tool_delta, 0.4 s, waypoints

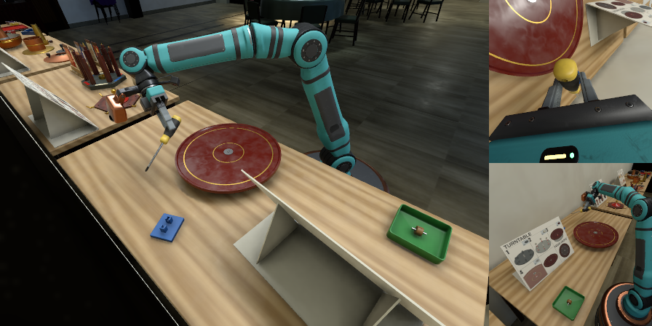R -248 405 625, 43 71 -55, 44 -70 -56, 33. Base. Camera 603, -1 67 74, 100 2 0

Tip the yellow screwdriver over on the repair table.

R592553490485494606492 B500500500
